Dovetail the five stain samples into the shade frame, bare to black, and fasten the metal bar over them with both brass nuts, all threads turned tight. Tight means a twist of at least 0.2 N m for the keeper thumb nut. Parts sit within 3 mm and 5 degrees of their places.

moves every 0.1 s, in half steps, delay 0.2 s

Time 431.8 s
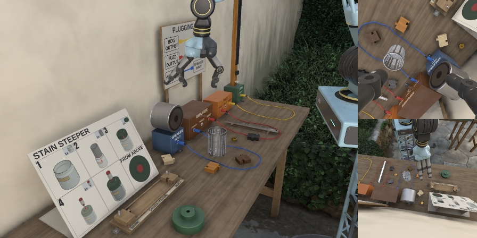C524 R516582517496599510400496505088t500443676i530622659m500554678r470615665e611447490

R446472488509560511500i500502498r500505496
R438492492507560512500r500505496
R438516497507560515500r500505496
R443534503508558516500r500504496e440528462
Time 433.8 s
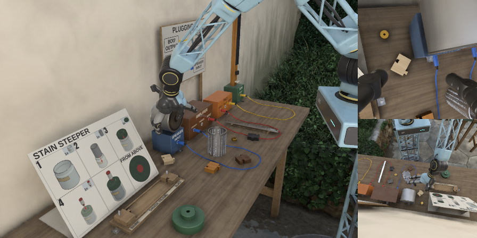C524 R485630525492590543575477562088t500443676i530625657m500554678r470624657e563487449

R501602507494538521500
R501586504496526514500
R501562502498516510500
R501544502499508506500
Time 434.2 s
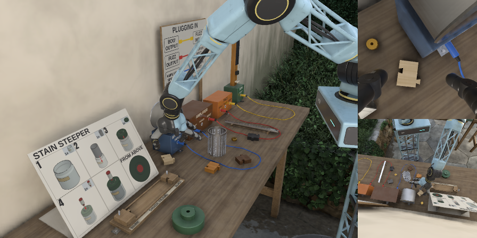C524 R485653527491590543594493533088t500443676i530625657m500554678r470624657e552505444

R501522502500504503500
hold
hold
hold
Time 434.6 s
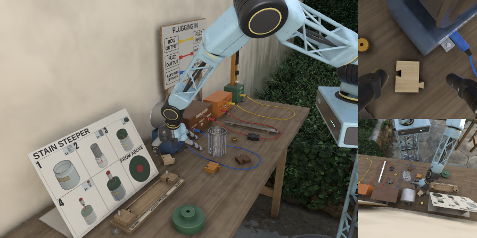C524 R485661527491590543596497527088t500443676i530625657m500554678r470624657e548513444

hold
R497504500
R497506500e495500512
R496510501e495500512
R496510501e494504508
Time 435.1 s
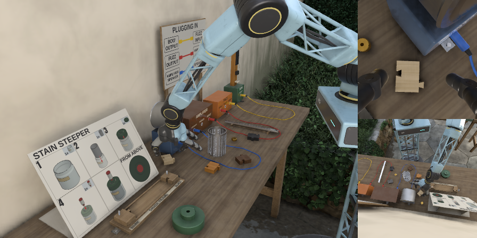C524 R485661527491590543596497527088t500443676i530625657m500554678r470624657e548513444

R498510501e495508504
R498510501e496508501
R498510501e496508501
R498510501e495506504
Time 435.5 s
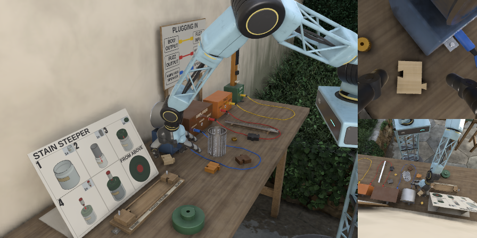C524 R484663527491590543596497527088t500443676i530625657m500554678r470624657e546514446

R500510500e495508504
R500510500e496508501
R499510498e496508501
R499510498e496508501
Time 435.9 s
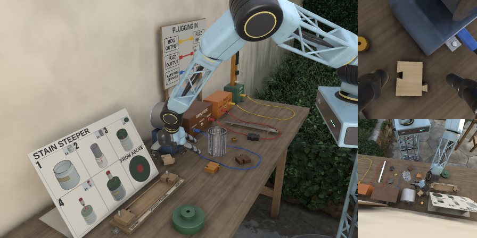C524 R484666527491590543596497527088t500443676i530625657m500554678r470624657e546516446

R500510500e497508500
R500510500e496508501
R500512500e496508501
R500510500e496508501
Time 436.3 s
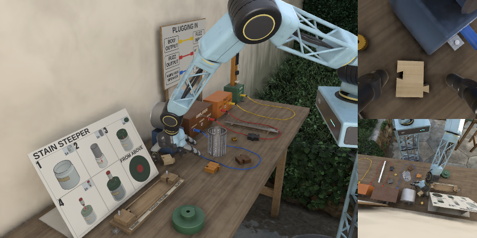C524 R484668527491590543596497527088t500443676i530625657m500554678r470624657e545517446

R503510500e497508500
R501500502e500498503
Re500498503
hold
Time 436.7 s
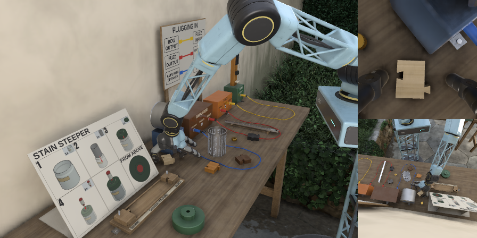C524 R484669527490590543596498527088t500443676i530625657m500554678r470624657e544518446

hold
hold
hold
R501496502499500498500t500503500m500497500
R501494502t500505500m500495500
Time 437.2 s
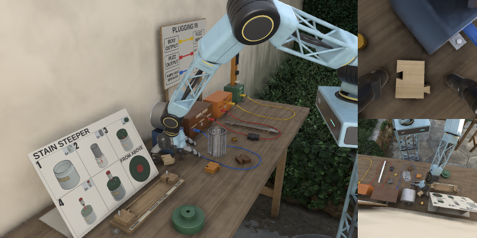C524 R484669527491590543596497527088t500443676i530625657m500554678r470624657e544518447

R501494502m500495500
Rt500505500m500495500
Rt500505500m500495500
Rm500495500
